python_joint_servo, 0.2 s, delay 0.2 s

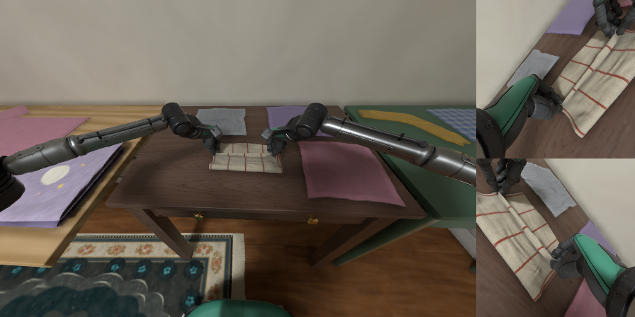R joints 89 42 -83 98 55 -60 40, 602 -115 797, 0 0 -100, 93 36 0, 0, tips 17 46 122, 22 58 126, 4 55 125, -12 50 122, -28 53 109. L joints 91 46 -86 96 61 -52 36, 613 103 796, 1 -1 -100, -93 38 -1, 0, tips 15 -38 125, 22 -51 126, 4 -49 126, -13 -47 122, -28 -49 109. Torso joints 153. Base. Head 3 32. Camera 182 -19 1196, 70 6 -71, 5 -100 -3
right.servo_j([1.555, 0.741, -1.448, 1.708, 0.964, -1.045, 0.704])
right.gripper.move(0.000)
right.move_thumb(0.017, 0.046, 0.122)
right.move_index(0.022, 0.058, 0.126)
right.move_middle(0.004, 0.055, 0.125)
right.move_ring(-0.012, 0.050, 0.122)
right.move_little(-0.028, 0.053, 0.109)
left.servo_j([1.589, 0.796, -1.506, 1.669, 1.057, -0.910, 0.627])
left.gripper.move(0.000)
left.move_thumb(0.015, -0.038, 0.125)
left.move_index(0.022, -0.051, 0.126)
left.move_middle(0.004, -0.049, 0.126)
left.move_ring(-0.013, -0.047, 0.122)
left.move_little(-0.028, -0.049, 0.109)
torso.move(0.153)
base.move(0.000, 0.000, 0.000)
head.move(0.052, 0.557)

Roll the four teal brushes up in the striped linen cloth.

right.servo_j([1.537, 0.763, -1.451, 1.751, 0.935, -1.047, 0.733])
right.move_thumb(0.018, 0.064, 0.112)
right.move_index(0.020, 0.042, 0.119)
right.move_middle(0.005, 0.048, 0.121)
right.move_little(-0.027, 0.053, 0.109)
left.servo_j([1.572, 0.827, -1.510, 1.725, 1.020, -0.910, 0.663])
left.move_thumb(0.017, -0.053, 0.119)
left.move_index(0.020, -0.041, 0.122)
left.move_middle(0.005, -0.044, 0.123)
left.move_little(-0.028, -0.050, 0.109)
